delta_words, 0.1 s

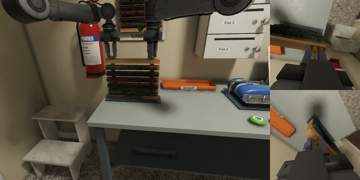R 87 139 742, 0 100 0, -62 0 -79, 26. L -131 139 772, 0 100 0, -99 0 14, 26. Base. Camera 402, -1 41 91, 100 3 0

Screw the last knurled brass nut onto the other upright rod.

R right 1 down 2 near 1 cw 28 close 13 L down 2 cw 28 close 14
